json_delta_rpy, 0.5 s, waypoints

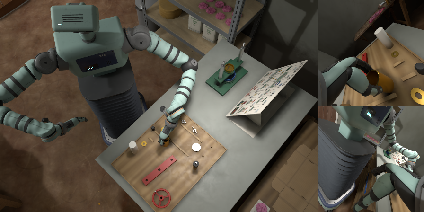R 312 -200 177, -27 0 -96, -25 97 7, 81, tips 13 -10 103, 18 89 104, 3 90 105. L 492 220 85, 0 0 -100, -68 73 0, 41, tips 13 -12 105, 18 -66 105, 3 -65 105. Base. Camera 976 129 1447, -44 8 -89, 28 96 -6

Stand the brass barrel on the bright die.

{"right": {"position": {"x": -0.1, "y": -0.3, "z": 0.0}}, "left": {"position": {"x": -5.7, "y": 14.1, "z": 78.8}, "rotation": {"roll": 0.1, "pitch": 0.0, "yaw": 2.4}, "grip": 0.33, "thumb": {"thumb_x": 0.7, "thumb_y": -11.9, "thumb_z": -1.8}, "index": {"index_x": -0.6, "index_y": 8.6, "index_z": -1.1}, "middle": {"middle_x": 0.3, "middle_y": 5.3, "middle_z": -1.1}}, "base": {"forward": -0.1, "left": 0.0, "turn_left": 0.0}}
